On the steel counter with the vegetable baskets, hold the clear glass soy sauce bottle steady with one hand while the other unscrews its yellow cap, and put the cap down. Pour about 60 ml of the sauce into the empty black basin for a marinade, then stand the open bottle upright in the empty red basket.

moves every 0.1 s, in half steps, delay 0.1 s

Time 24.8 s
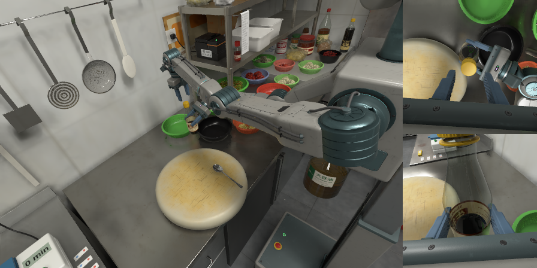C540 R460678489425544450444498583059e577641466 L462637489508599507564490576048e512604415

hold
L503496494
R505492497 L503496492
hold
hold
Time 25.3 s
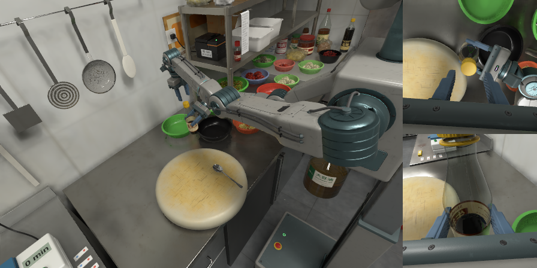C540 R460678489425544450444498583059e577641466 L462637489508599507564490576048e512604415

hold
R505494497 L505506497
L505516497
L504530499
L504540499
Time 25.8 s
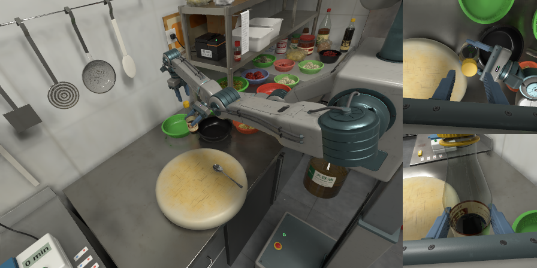C540 R461678489425544450444498583059e577642466 L462638489508599507564490576048e512605415

L504542499
L504540499
L506534499
L507526497
L507516497
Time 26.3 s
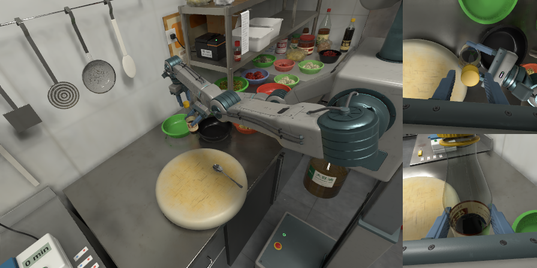C540 R461678489425544450444498583059e577642466 L462646490508599507564490576048e513608415

hold
hold
L503496494500500500460
L503496494500500500460
L503496494500500500460
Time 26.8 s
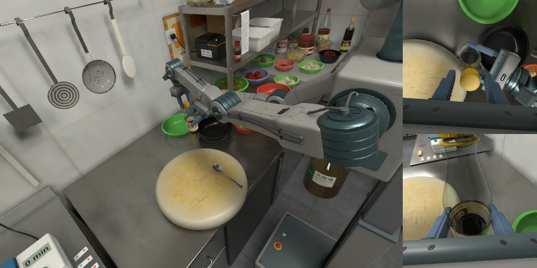C540 R461678489425544450444498583059e577642466 L462649490508599507564490576048e513609414

hold
hold
L505496497500500502467
hold
hold
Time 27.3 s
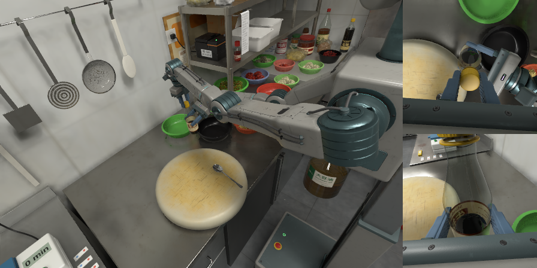C540 R461678489425544450444498583059e577642466 L462649490508599507564490576030e513609414

hold
hold
L503496494500498500500
L503496494500490500500
L503496494500478500500
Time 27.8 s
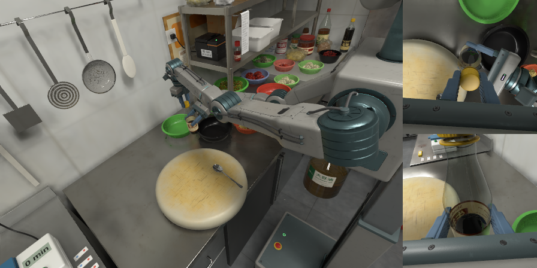C540 R461678489425543450444498583059e577642466 L462649490508599507564490576030e513609414

L503496496498460498500
L503496496496440497500
L503496496495416495500
L503496496493396495500
L503496496491376492500
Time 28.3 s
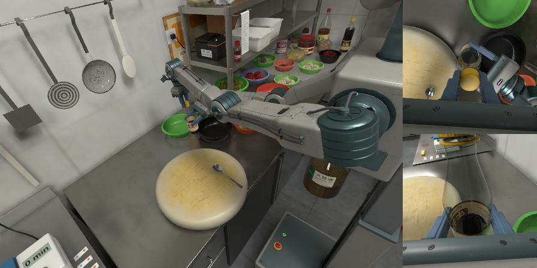C540 R461678489427544448442499581059e577640467 L462649490508599507542491590030e513609414

L503496496491364492500
L505496497489356492500
L505496497489354492500
L505496497489352492500
L503496496489352492500
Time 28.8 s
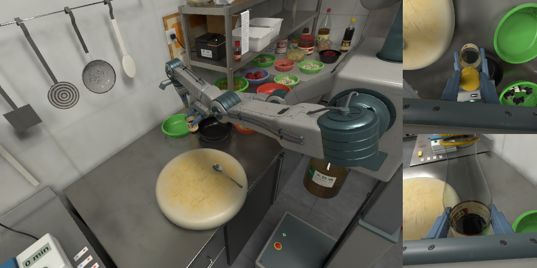C540 R461678489425543450444499583059e577642466 L462649490508599506454498589030e513609414

L503496496489352492500
L503496496489352492500
L503496496489352492500
L503496496489352492500
L503496496489352492500
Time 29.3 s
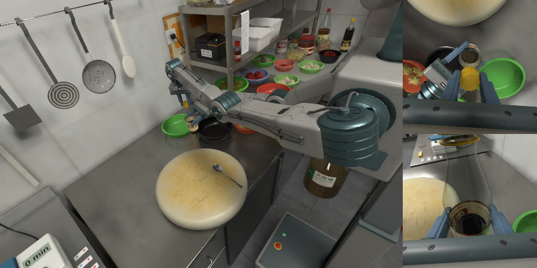C540 R461678489425543450444499583059e577642466 L462649490508599506401508507030e513609414

L503496496489352492500
L501496496489352492500
L501496496489352492500
L501496496489352492500
L501496496487352492500
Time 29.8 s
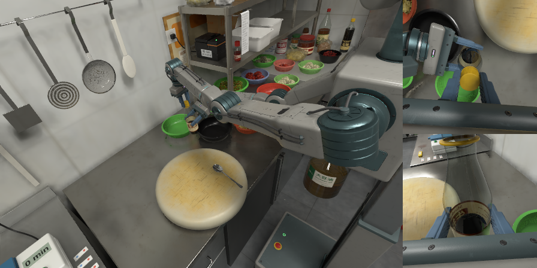C540 R461678489425543450444499583059e577641466 L463648490509599507442511419030e513609414

L503496496487352492500
L503496496487352492500
L503496496489352492500
L503496494489352492500
L503496494489352492500
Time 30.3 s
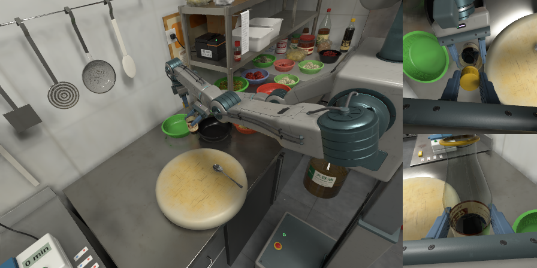C540 R460678489425544450444499583059e577641466 L462648490508599507539503408030e513609414

L503496494487352492500
L503496496488352490500
L503496496490356490500
L503496496491372492500
L503496494493394493500
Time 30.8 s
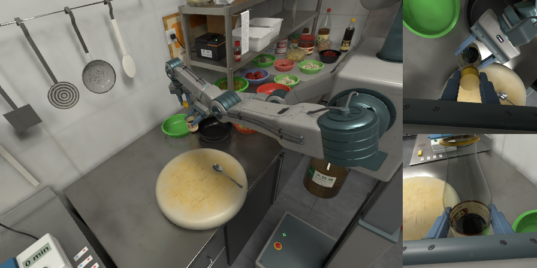C540 R461678489425544450444498583059e577642466 L462648490508599507599493485030e513608415

L503492494495430495500
L503488494498462498500
L503484494
L503484494
L505486495500498500500
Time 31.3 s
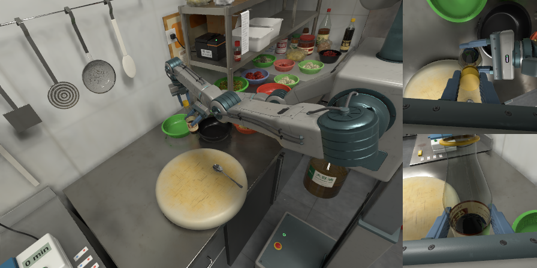C540 R461678489425544450444498583059e577642466 L462647490508599507594490533030e513609414

hold
hold
hold
hold
L503488494
L501476494
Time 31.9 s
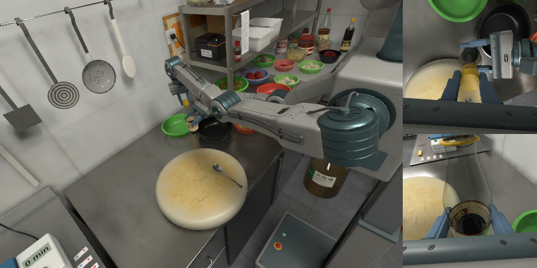C540 R461678489425544450444498583059e577642466 L462646490508599507594490534030e513608414

L501462494
L501454494
L501456492
R506494499 L499464492
R523498508503504496500 L486484486506498503500
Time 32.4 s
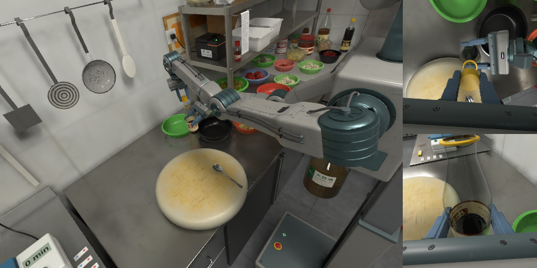C540 R461678489425544450444498583059e577642466 L462640489508599507594490534030e512606415

R543504521506510491500 L470504475511494504500
R573510537511518484500 L451524455521488508500
R595514551514524478500 L438532437527484511500
R613518562517528472500 L433538416530484515500
R622520567519530471500 L436538400531484519500
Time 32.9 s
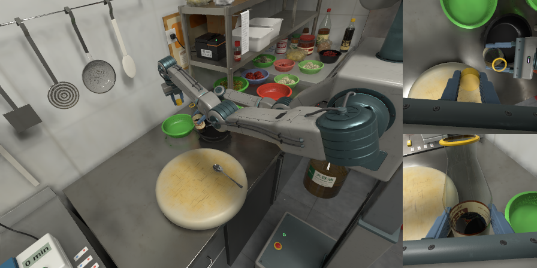C540 R472680496425553460452498588059e584651463 L453642483503598519592490539030e510615410

R628520572519532469500 L446534385531484523500
R631522575519532469500 L458530377528484527500
R633520575519532469500 L471524371524488528500
R635522576519532469500 L482522367520490528500
R635520576522532467500 L486528368514492525500
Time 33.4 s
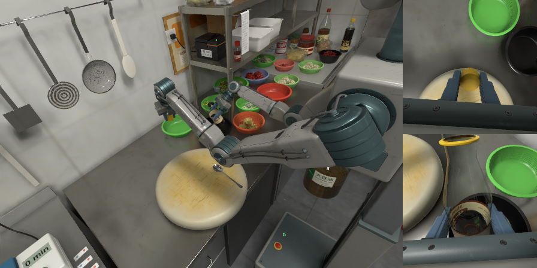C540 R497685510433572484471495596059e600664461 L443649460484591537588497547030e510643390

R634520573522532467500 L484538369507492519500
R628518570519530469500 L475552374498492512500
R621518567519528471500 L466562379493492507500
R600514557516524476500 L461566382487492504500
R580510544512520480500 L461568382486492502500
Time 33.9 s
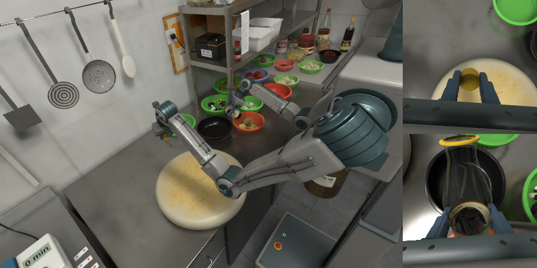C540 R520689523447585505488486598059e613670463 L439657437472588539586505551030e511659367

R550504527 L463564380486494502500
R528500513 L464562376486494502500
L464562374484494501500
L464564376484492499500
R502494498502500500500 L463570384483492493500
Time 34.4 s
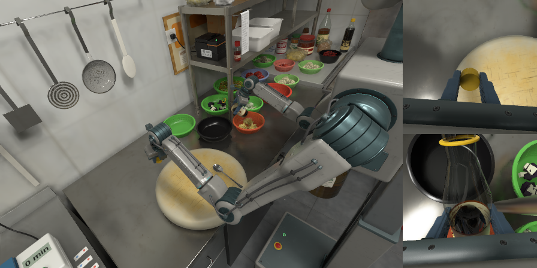C540 R530691529455588514495482598059e618672464 L430672411469591527583512554030e509664346

L461578392484490487500
L460586398485486481500
L460590400485484479500
L464592401486482477500
L469590397486482477500
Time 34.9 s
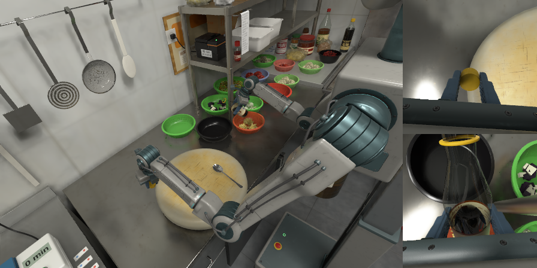C540 R530691529455588514495482598059e619672464 L422689390478596515580509560030e505662332

L474584392488482478500
R504496499500500498500 L476580388488482478500
L481578387490480478500
L486580388489480480500
L490586403491482482500
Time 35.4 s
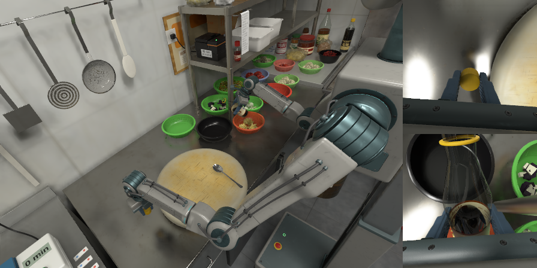C540 R530691529456589514495482598059e618672464 L416706368492600504572502569030e501658325

L495592420492484487500
L499588447
L503578470
L506560487
L507544495
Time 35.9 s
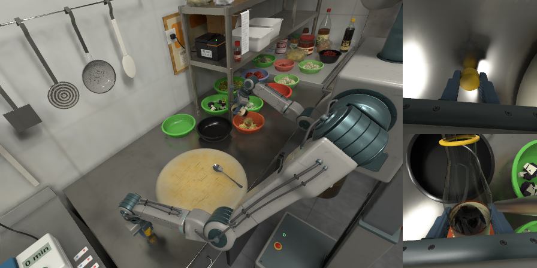C540 R530691529456589514495482598059e618672464 L415724356500600500566500575030e499656324

L504526499500500500500
L504512499500500500530
hold
hold
hold
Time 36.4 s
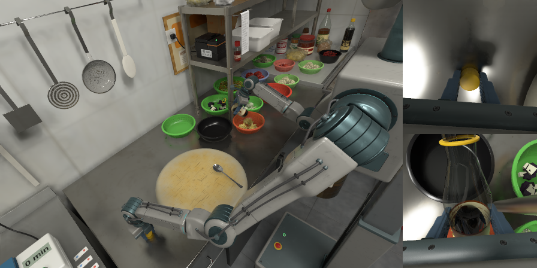C540 R530691529456589514495482598059e618672464 L415729355500600500566500575030e499656326

hold
hold
L502494500
hold
L502490500
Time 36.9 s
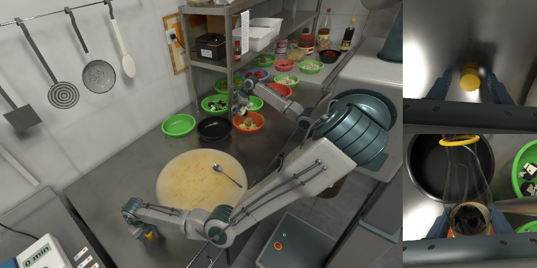C540 R530691529456589514495482598059e618672464 L415729355500600500566500575060e500656326

L502474500
L502452500
L502420498
L504396499
L505380497
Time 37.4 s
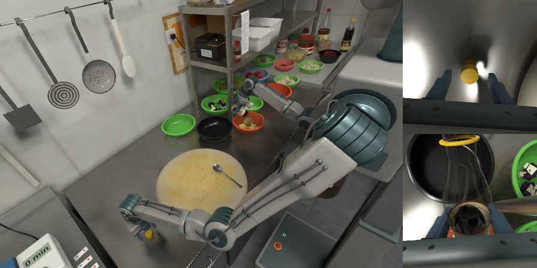C540 R530691529456589514495482598059e618672464 L415724355500600500566500575060e500656324

L504378499
L502394498
L502416500
L504446501
hold
